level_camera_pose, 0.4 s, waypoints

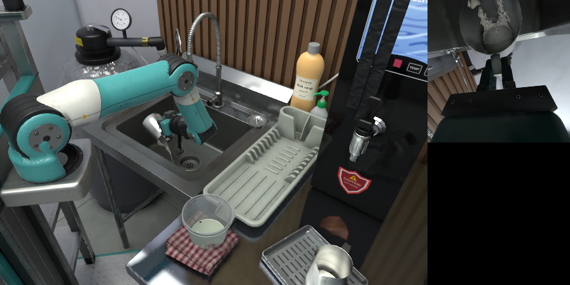R -194 723 1024, -60 39 70, -76 -1 -65, 14. Camera 1554, 0 63 78, 100 0 0
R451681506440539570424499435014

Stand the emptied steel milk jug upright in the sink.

R451681506439525575422499437000
